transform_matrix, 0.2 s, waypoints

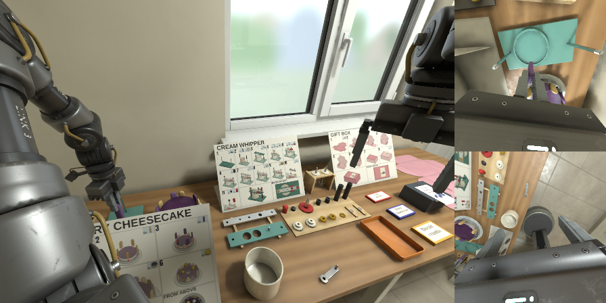R 528 0 1167, 0 0 -100, 0 -100 0, 110. L 223 631 911, -1 0 -100, 80 60 0, 11. Base. Camera 121 58 1357, 67 57 -47, 64 -77 0
right matrix: 1.000 0.000 0.000 0.528 0.000 -1.000 0.000 0.000 0.000 0.000 -1.000 1.167; gripper: 0.110
left matrix: -0.603 0.798 -0.005 0.223 0.798 0.603 0.004 0.631 0.007 -0.002 -1.000 0.911; gripper: 0.011
base: 0.000 0.000 0.000

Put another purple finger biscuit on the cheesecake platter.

right matrix: 1.000 0.000 0.000 0.527 0.000 -1.000 0.000 0.001 0.000 0.000 -1.000 1.168
left matrix: -0.575 0.818 -0.005 0.263 0.818 0.575 0.004 0.588 0.007 -0.002 -1.000 0.911; gripper: 0.010
